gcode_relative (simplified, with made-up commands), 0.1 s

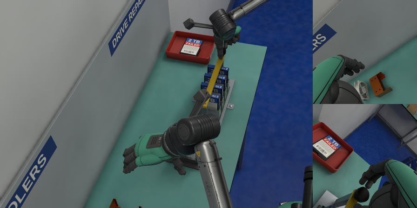R 490 -333 149, -2 0 -100, 6 -100 0, 36, tips 15 21 125, 24 72 125, 7 73 126, -10 40 65, -22 40 58. L 523 212 272, 0 0 -100, -100 0 0, 96, tips 15 12 123, 21 -106 124, 4 -106 125, -13 -107 122, -28 -104 102. Camera 304 638 1044, 27 -59 -76, -94 -32 -9

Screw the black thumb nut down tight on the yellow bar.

T1 G91 G1 X-0.2 Y0.7 Z-0.2 A0.4 B-0.1 C11.2 S36.4
